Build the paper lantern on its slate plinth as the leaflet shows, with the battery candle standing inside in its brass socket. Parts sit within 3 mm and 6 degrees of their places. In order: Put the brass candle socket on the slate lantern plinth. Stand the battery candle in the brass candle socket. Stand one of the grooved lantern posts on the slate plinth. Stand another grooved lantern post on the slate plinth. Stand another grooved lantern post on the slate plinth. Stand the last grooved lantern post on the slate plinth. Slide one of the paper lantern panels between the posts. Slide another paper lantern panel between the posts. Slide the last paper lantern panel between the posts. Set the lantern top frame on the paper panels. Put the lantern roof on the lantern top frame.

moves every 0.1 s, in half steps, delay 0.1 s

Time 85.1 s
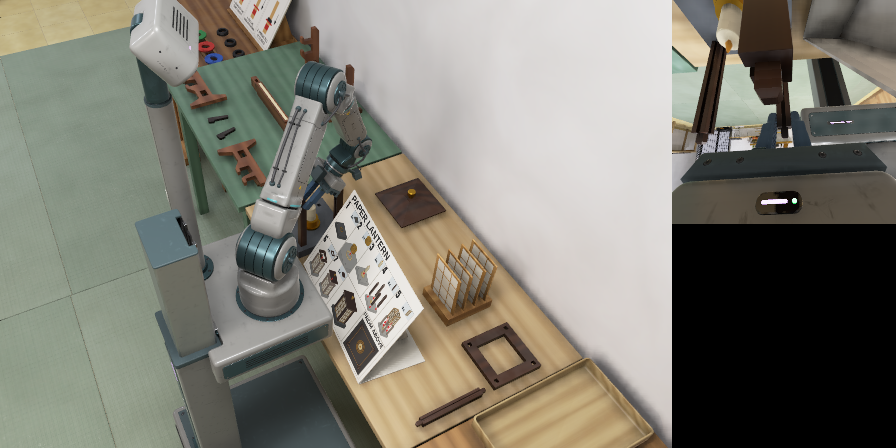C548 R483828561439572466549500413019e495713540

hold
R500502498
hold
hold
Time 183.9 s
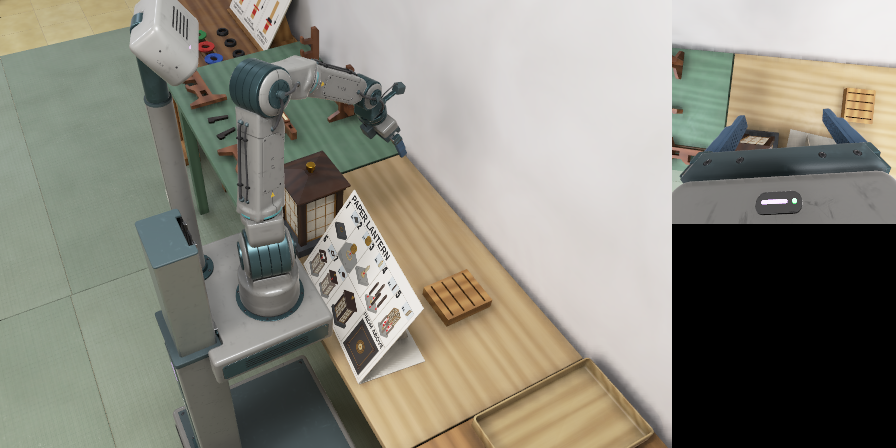C548 R540781576535589528562500422110e466688504

hold
hold
hold
hold
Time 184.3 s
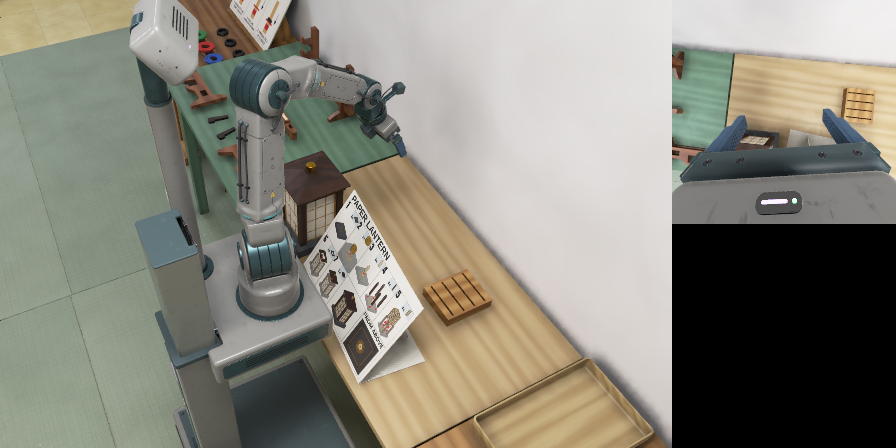C548 R540781576535589528562500422110e466688504

done
